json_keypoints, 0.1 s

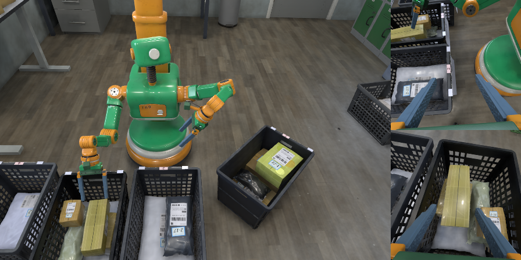R 552 -214 334, 61 6 -79, 11 -99 0, 80. L 346 146 474, 0 -57 -82, -100 0 0, 80. Camera 1095 147 1268, -70 5 -71, 4 100 4
{"right": {"points": [477.9, -221.5, 428.7, 546.3, -164.2, 334.1, 556.8, -263.7, 334.4]}, "left": {"points": [345.8, 215.0, 572.3, 295.7, 146.2, 474.0, 395.7, 146.4, 473.8]}}

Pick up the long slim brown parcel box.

{"right": {"points": [478.3, -221.4, 413.4, 546.7, -164.1, 318.9, 557.3, -263.5, 319.1]}, "left": {"points": [345.4, 215.1, 557.1, 295.3, 146.4, 458.8, 395.3, 146.6, 458.6]}}
